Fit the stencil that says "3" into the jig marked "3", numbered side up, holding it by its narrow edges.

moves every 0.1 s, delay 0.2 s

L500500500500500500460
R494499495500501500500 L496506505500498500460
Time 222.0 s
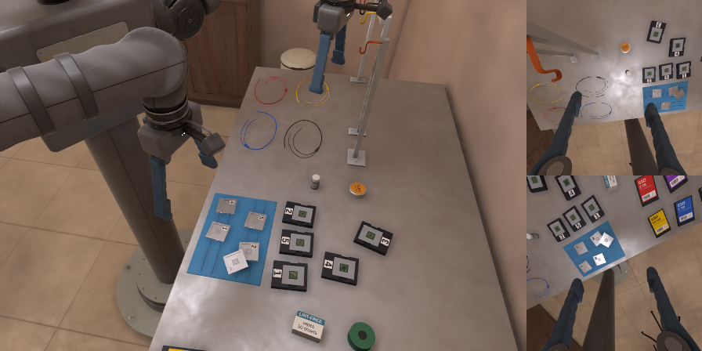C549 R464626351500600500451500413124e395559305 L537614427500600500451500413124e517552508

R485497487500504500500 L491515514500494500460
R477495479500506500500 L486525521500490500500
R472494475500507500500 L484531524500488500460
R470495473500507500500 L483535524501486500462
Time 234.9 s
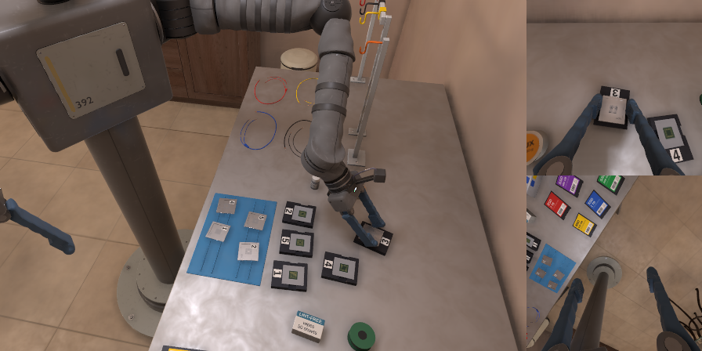C549 R411616305500600500418500443124e329563299 L569688364556576468451499413048e539589453

L499502501
hold
L499501502
hold
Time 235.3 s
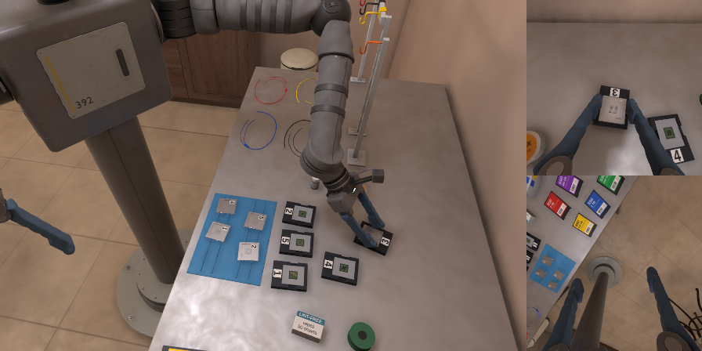C549 R411616305500600500418500443124e329563299 L569688364557575467451499413048e539590453

L500502502502500501500
L500502501
L500502501503500501500
hold
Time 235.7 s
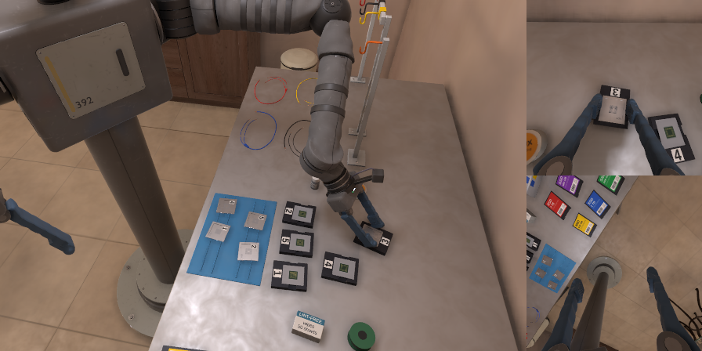C549 R411616305500600500418500443124e329563299 L569688365557576467451499413048e539590453

R500500500
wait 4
L500501501500500500500
L500500501499500501500
hold
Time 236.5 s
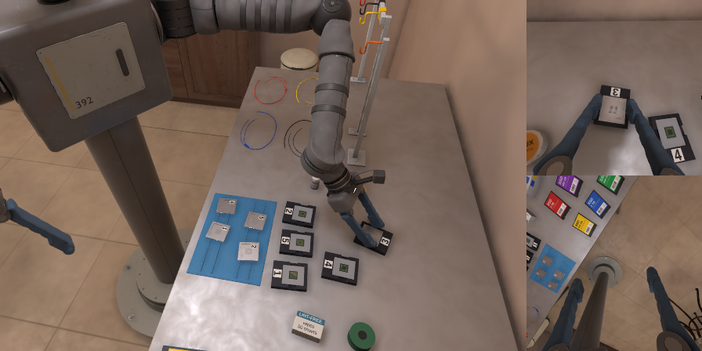C549 R411616305500600500418500443124e329563299 L569688365556576468451500413048e539589452

hold
L500500500
L500500500500500499500
L500501500501500499500
hold
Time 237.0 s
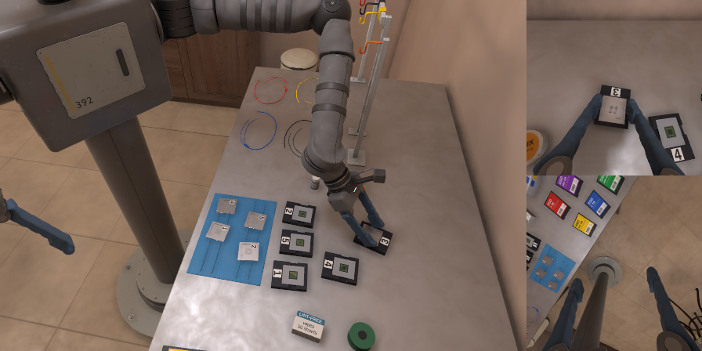C549 R411616305500600500418500443124e329563299 L569688365556577468451499413048e539589453

hold
L500501500501500500500
hold
hold
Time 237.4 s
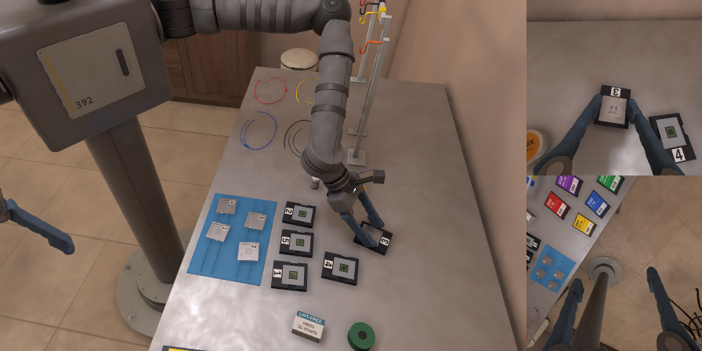C549 R411616305500600500418500443124e329563299 L569688365556576469451500413048e539589452

hold
hold
hold
L500501500500500500510
L500501500500500500509
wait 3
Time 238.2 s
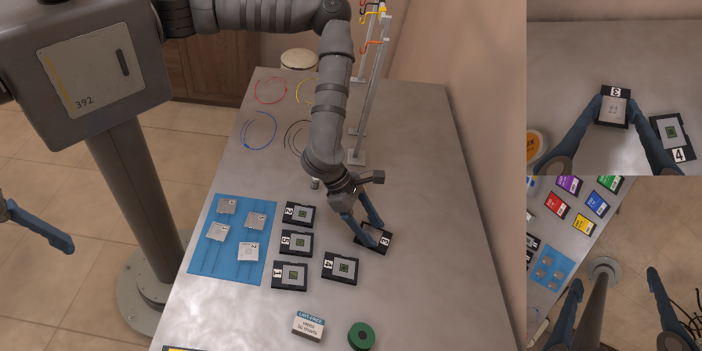C549 R411616305500600500418500443124e329563299 L569688365556576469451501413048e539589452

hold
L500497500
L500492500
L499481500500500500533
L496469502
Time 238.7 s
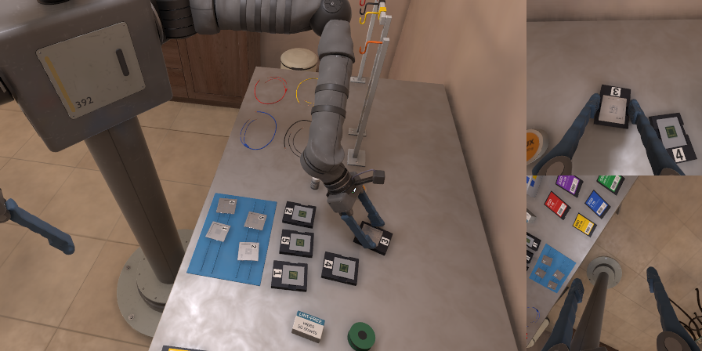C549 R411616305500600500418500443124e329563299 L569689365556577469451501413057e539589452

L492460504
L488455507
L485458508
L485464508
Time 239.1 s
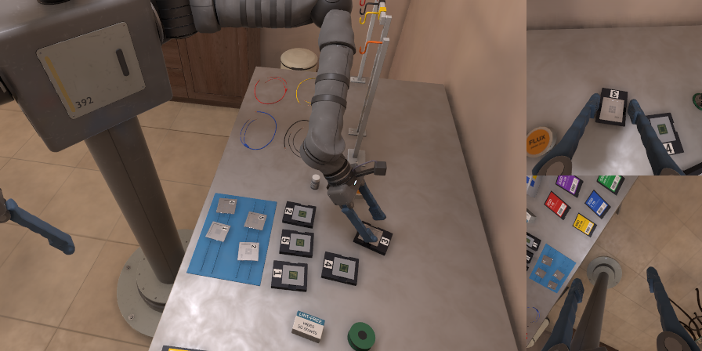C549 R411616305500600500418500443124e329563299 L568680365556576469451501413057e539584455

L488475506
L493486503
hold
hold
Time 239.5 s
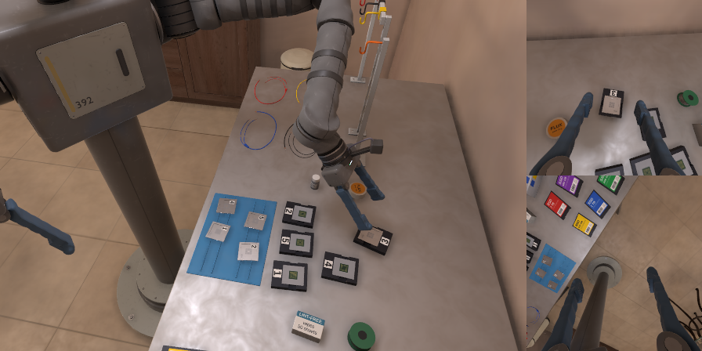C549 R411616305500600500418501443124e329563299 L563668368556576469451501413090e538577461

hold
hold
hold
hold
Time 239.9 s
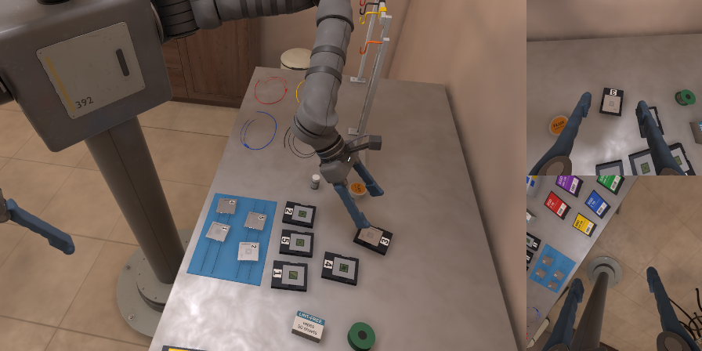C549 R411616305500600500418500443124e329563299 L562666368556577469451501413090e538576461

hold
hold
hold
hold
